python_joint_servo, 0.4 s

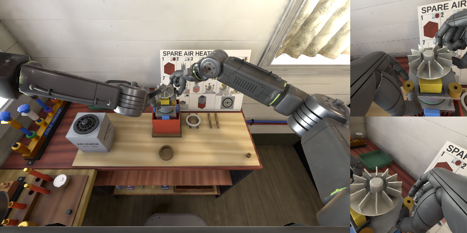R joints 71 30 -73 88 77 -51 35, 576 7 1013, -21 41 -89, 89 46 0, 13, tips 14 22 90, 14 57 92, 6 37 63, -8 34 56, -18 33 50. L joints 105 36 -120 124 39 -67 143, 511 69 1014, 21 -42 -88, -89 -45 0, 13, tips 15 -22 90, 14 -57 92, 6 -37 62, -8 -34 55, -18 -33 50. Torso joints 769. Base. Head 0 53. Camera 129 0 1431, 60 0 -80, 0 -100 0
right.servo_j([1.236, 0.525, -1.283, 1.528, 1.349, -0.887, 0.612])
right.gripper.move(0.013)
right.move_thumb(0.014, 0.022, 0.090)
right.move_index(0.014, 0.057, 0.092)
right.move_middle(0.006, 0.037, 0.063)
right.move_ring(-0.008, 0.034, 0.056)
right.move_little(-0.018, 0.033, 0.050)
left.servo_j([1.837, 0.631, -2.095, 2.170, 0.678, -1.163, 2.497])
left.gripper.move(0.013)
left.move_thumb(0.015, -0.022, 0.090)
left.move_index(0.014, -0.057, 0.092)
left.move_middle(0.006, -0.037, 0.062)
left.move_ring(-0.008, -0.034, 0.055)
left.move_little(-0.018, -0.033, 0.050)
torso.move(0.769)
base.move(0.000, 0.000, 0.000)
head.move(-0.001, 0.919)

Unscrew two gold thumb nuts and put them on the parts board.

right.servo_j([1.227, 0.522, -1.286, 1.524, 1.341, -0.878, 0.611])
right.gripper.move(0.012)
right.move_thumb(0.014, 0.023, 0.090)
right.move_index(0.014, 0.056, 0.092)
right.move_middle(0.005, 0.037, 0.063)
right.move_little(-0.017, 0.033, 0.049)
left.servo_j([1.822, 0.630, -2.099, 2.167, 0.658, -1.161, 2.502])
left.gripper.move(0.012)
left.move_thumb(0.015, -0.023, 0.090)
left.move_index(0.014, -0.056, 0.092)
